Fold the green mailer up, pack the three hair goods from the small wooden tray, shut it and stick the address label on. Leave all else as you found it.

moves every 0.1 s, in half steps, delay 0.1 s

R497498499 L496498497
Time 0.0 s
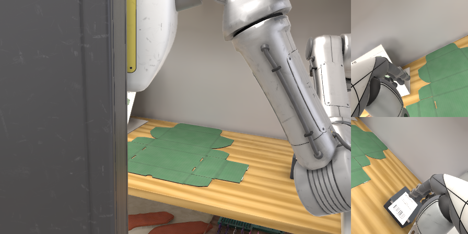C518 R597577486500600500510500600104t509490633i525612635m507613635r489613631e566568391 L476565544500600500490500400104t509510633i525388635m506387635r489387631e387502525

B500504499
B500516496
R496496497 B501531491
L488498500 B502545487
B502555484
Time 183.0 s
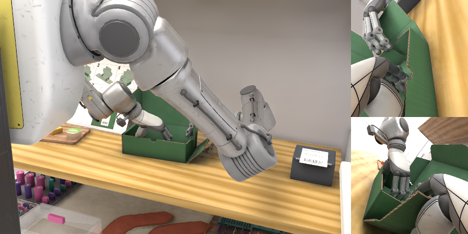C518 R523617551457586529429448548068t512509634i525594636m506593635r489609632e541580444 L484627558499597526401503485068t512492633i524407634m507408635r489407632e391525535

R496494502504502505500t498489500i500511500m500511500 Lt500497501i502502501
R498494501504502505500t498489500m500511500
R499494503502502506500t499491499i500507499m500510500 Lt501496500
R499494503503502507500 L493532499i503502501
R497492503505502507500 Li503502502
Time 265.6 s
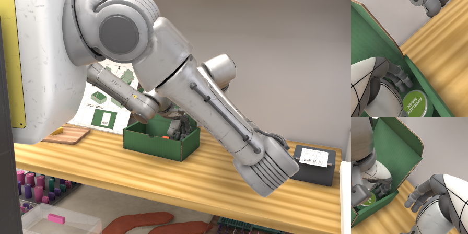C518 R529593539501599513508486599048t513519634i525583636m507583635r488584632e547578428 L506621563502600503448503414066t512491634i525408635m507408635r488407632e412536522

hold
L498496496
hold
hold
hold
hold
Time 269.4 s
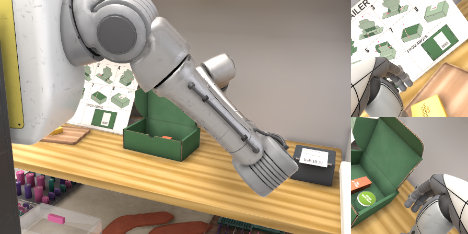C518 R529593539501599514508486599048t513519634i525583636m507583635r488584632e547579428 L384612599502600502451503413069t512492634i525406635m507407635r488405632e314514527

hold
L501496497
L501502497
L509518496500502500500
L517534493502506499500
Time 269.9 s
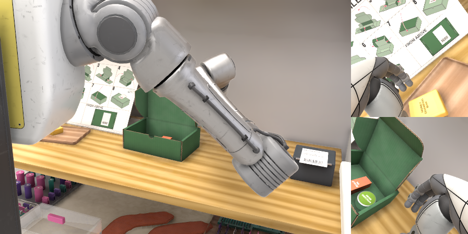C518 R529593539501599514508486599048t513519634i525583636m507583635r488584632e547579428 L383615600501600503452503413069t512492634i525406635m507407635r488405632e314517527

L514540492
L504536494t500498500i500503500m500502500r500502500
L498524496t501495500i500506500m500505500r500505500
L498516496
L499506498t501495500i500506500m500505500r500505500
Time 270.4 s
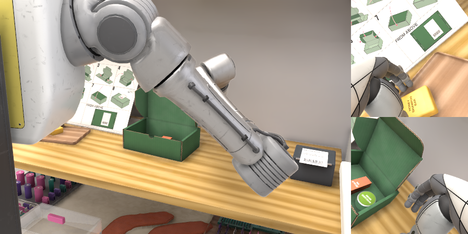C518 R529593540501599513508487599048t513519634i525583636m507583635r488584632e547579428 L385624599502600503449504414066t512490634i525409635m507408635r488407632e316526527

Lt501496500i500506500m500505500r500505500
Lt501496500m500505500r500505500
Lt501496500i500505500m500505500r500505500
Lt501496500i500504500m500505500r500505500
Lt501496500i500504500m500505500r500505500
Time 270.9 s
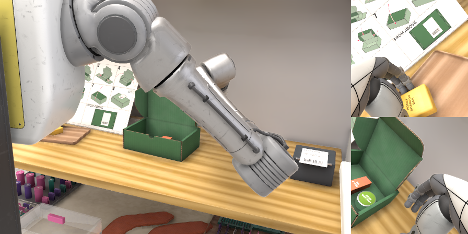C518 R529593539501599513508487599048t513519634i525583636m507583635r488584632e547579428 L385625599502600503449504414051t513483634i525417635m507416635r488415632e316527527

Lt500501500i500504500m499500500r500500499
Li500504500r500499500
Lt500499500i500499500m500501500r500501500
Lt501490499i499502499m500503499r500501500
Lt501483498i499506499m500505499r500502500
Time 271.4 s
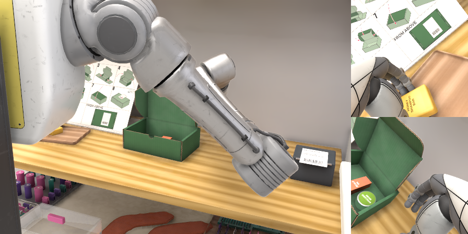C518 R529593539501599513508487599048t513519634i525583636m507583635r488584632e547579428 L385625599502600503449504414049t513485634i525421635m506418635r488416631e316527527

Lt502480497i499510499m500506499r500503499
Lt501481497
Lt501481497i499511498m500508499
L501500497t501481497
L502500499t501481497
Lt501480496m500506498
Lt501480496
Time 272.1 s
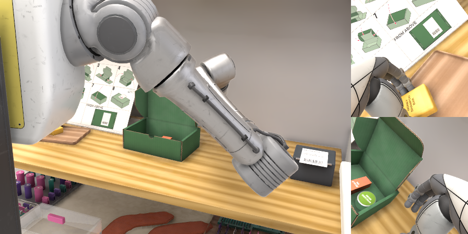C518 R529593539501599513508486599048t513519634i525583636m507583635r488584632e547579428 L386625599502600503449504414045t513482634i525422635m506420636r488418631e316527527

Lt501480496
Lt501480496
L501498497t501480496
L501494497t501480496
L499486498t501480496
L499474498t501480496
L503448497t501480496e502454510
L508416494t501480496e500424511
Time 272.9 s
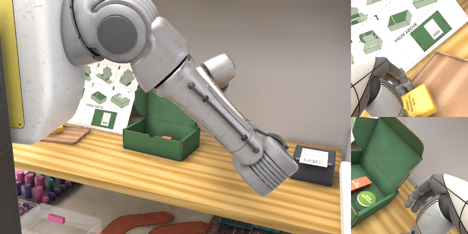C518 R529593540501599513508487599048t513519634i525583636m507583635r488584632e547579428 L386623599502600503449504414045t513482634i525422635m506420635r488418631e316525527

L530410483t501480496
L563434464498498501500t501480496
L590464452t501480496
L602480449500498500500t500480496e551502526
L604486448500498500500t500480496e558508527
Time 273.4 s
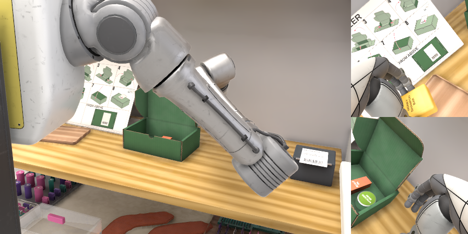C518 R529593539501599513508486599048t513519634i525583636m507583635r488584632e547579428 L397606593502600503450504413045t513482634i525422635m506420635r488418631e318512529

L603486447t500480496e565508529
L602486445500498500500t500480496e568508527
L601486447500498500500t500480496e572510525
L601486447t500480496e578510523
L601486447500498500500t500480496r500502500e583510521
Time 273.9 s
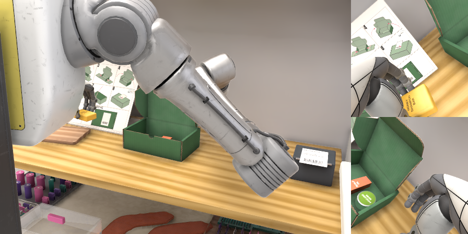C518 R529593539501599513508487599048t513519634i525583636m507583635r488584632e547579428 L424603580502600503452504412045t513482634i525422635m506420635r488418631e333514536

L601486447t500480496e589510518
L602490449500498500500t500480496e589512514
L606490463499498498500t500481496e601512511
L609494481499496498500t500481496e605512505
L609500501t500480496e608516499
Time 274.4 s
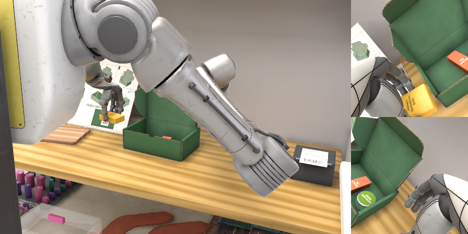C518 R529593539501599513508486599048t513519634i525583636m507583635r488584632e547579428 L451601568502600503454503411045t513482634i525422635m506420635r488418631e356516540

L607504517502498499500t500480496e610522492
L594522531502498499500t500480496e605530485
L574546544t500480496e589546479
L547574543t500481496e569566474
L520596526t500481496i500510498e549580472
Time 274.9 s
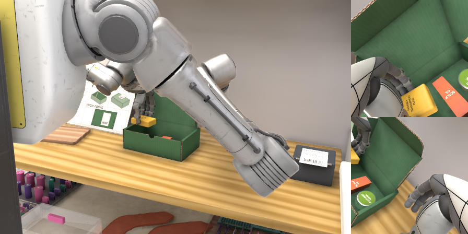C518 R529594539501599513508486599048t513519634i525583636m507583635r488584632e547579428 L477606574501600502456503410045t513482634i525422635m506420635r488418631e382522538

L501588508t500481496
L494560501t500480497
L494532501t500480497i499509498
L496518500t499481497r500502500
L495518498t499481497
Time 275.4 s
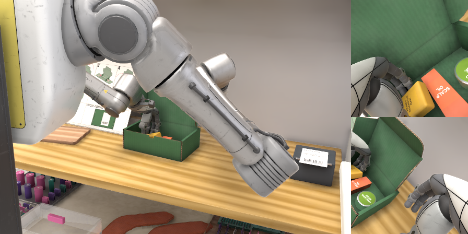C518 R529593539501599514508486599048t513519634i525583636m507583635r488584632e547578428 L480623577502600503456504410045t513482634i526422635m507420635r488419631e389536533

Lt499481497m500507499
Lt499481497
Lt499480497
L495510498t500480497m499506499
L497498499500500500500t500480497
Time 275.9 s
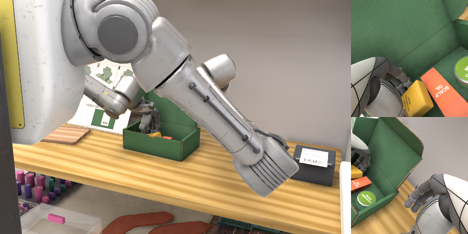C518 R529593539501599514508486599048t513519634i525583636m507583635r488584632e547579428 L480624577502600504456504410045t513482634i525422635m507420635r488419631e389537532

Lt500480497
Lt500480496
Lt499480496r501503500
Lt499480496
L497496499t499480496m500506498
Lt499480496
Lt499480496r500504499
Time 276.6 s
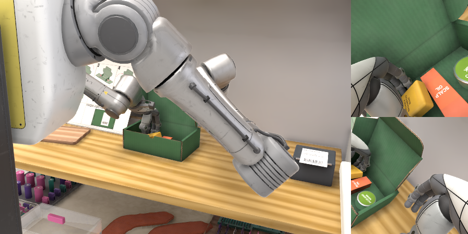C518 R529593539501599514508486599048t513519634i525583636m507583635r488584632e547579428 L480624577502600504456504410045t513482634i525422635m506420636r489419632e389537533

L497498497t499480496
Lt499480496
Lt499488498i499506499m500504499r500502500
Lt500498500i500501500m500501500r500501500
Lt500501500i500499500m500499500r500499500
Lr500499500
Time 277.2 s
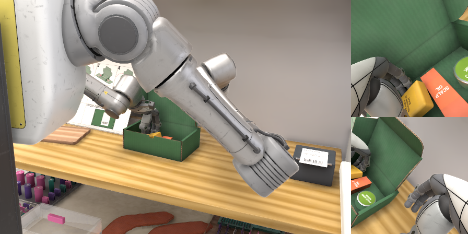C518 R529593539501599513508486599048t513519634i525583636m507583635r488584632e547579428 L480624577502600504456504410048t513484634i525421635m506419636r489418631e389537533

Li500499500m500499500r500498500
Lt500501500i500499500m500499500r500498500
Lt499504500i500496500m500496500r500496500
Lt499505500i500492500m500493500r500494500
Lt499503500
Lt500499500
Lt500499500
Lt500499500
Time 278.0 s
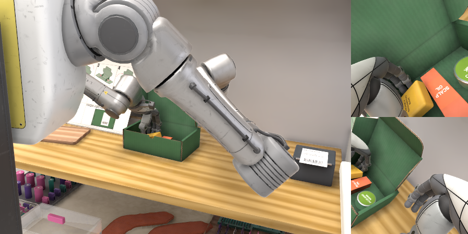C518 R529593539501599513508486599048t513519634i525583636m507583635r488584632e547579428 L480624577502600504456504410059t512487634i525412635m506411636r489411631e389537533

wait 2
L497488499
L495466498500498500500
L495454498
L497468497
hold
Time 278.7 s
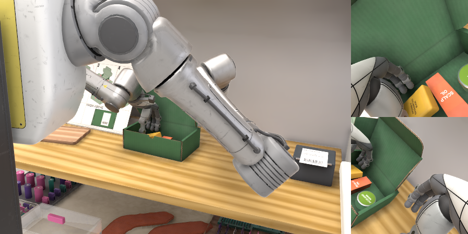C518 R529593539501599513508486599048t513519634i525583636m507583635r488584632e547579428 L480618577502600504457504410059t512487634i525412635m506411636r489411631e387533534

L497498499
L497498499
hold
hold
L495498498
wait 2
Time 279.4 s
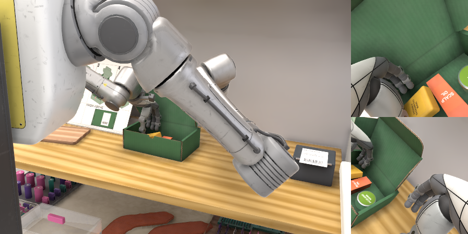C518 R529593539501599513508486599048t513519634i525583636m507583635r488584632e547579428 L480617577501600504456504410059t512487634i525412635m506411636r489411631e387532534

hold
R496498500 L496498500
R493498503 L491498500 B500500498
R488498507500498500500 L486498502500498500500 B500500495
R483498512500496500500 L478496505500496500500 B500500492
R479498516500496500500 L474496509500496500500e489496505 B499499490
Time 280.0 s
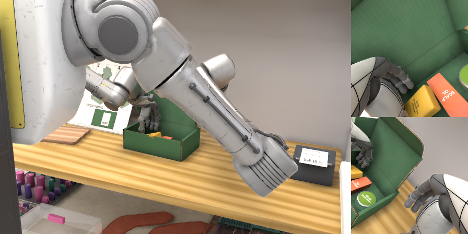C518 R529594540501599513508487599048t513519634i525583636m507583635r488584632e546579428 L479617577501600504457504410059t512487634i525412635m506411636r489411631e386532535

R473498519500496500500 L467498510500496500500e483494506 B499499487
R471496522500494500500 L462498513500494500500e477496506 B499499485
R466496527502492499500 L456498514500492500500e472500506 B499500482
R459498531502492499500 L451500517500492500500e468500507 B499499481
R456498533500492500500 L447498520500492500500e463498507 B499499479
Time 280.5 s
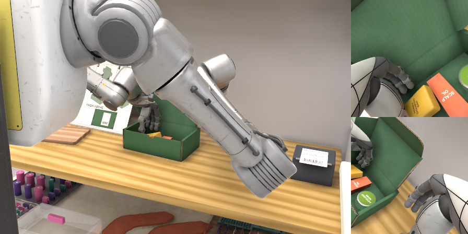C518 R529593540501599514508486599048t513519634i525583636m507583635r488584632e546579428 L479617577502600504457504410059t512487634i525412635m506411636r489411631e386531538

R457498534500490500500 L443498520500492500500e462496509 B499499478
R456498537500490500500 L443498521500490500500e464498508 B499499476
R454496537500490500500 L440496520500490500500e459494509 B499499476
R450498538500490500500 L440498521500490500500 B498499475
R451498539500490500500 L440498520500490500500 B498499475
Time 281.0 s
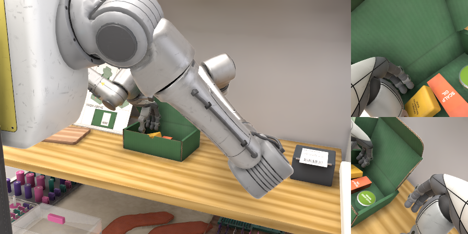C518 R529594540501599513507487599048t513519634i525583636m507583635r488584632e544580428 L479617577502600504456504410059t512487634i525412635m506411636r489411631e386530542

R452496537502492499500 L440498521500490500500 B499499476
R454496535502492499500 L442498521500492500500 B499499477
R456498535500492500500 L444500521498492501500e466494506 B499499477
R458496534501490502500 L448498520500492500500e467492506 B499499479
R462498530501492502500 L453496517500492500500e469494505 B499499480
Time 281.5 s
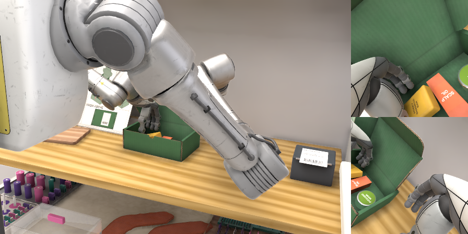C518 R529593539501599513508487599048t513519634i525583636m507583635r488584632e542580428 L480617577502600503456504410059t512487634i525412635m506411636r489411631e386529546

R465498526500492500500 L456500515500492500500e472500503 B499499482
R470498523500494500500 L461500512500494500500e477500503 B499500484
R475496520502496499500 L467498511500496500500 B499500487
R479498515502496499500 L472498510500496500500 B499500490
R483498511 L479496507500496500500 B500499492
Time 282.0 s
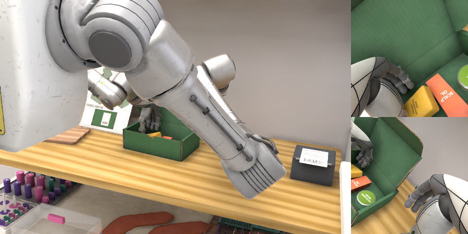C518 R529594539501599513508487599048t513519634i525583636m507583635r488584632e541580427 L480617577502600503456504410059t512487634i525412635m506411636r489411631e387528549

R491498508500498500500 L488498502 B500500495
L496498501
hold
hold
L497498497
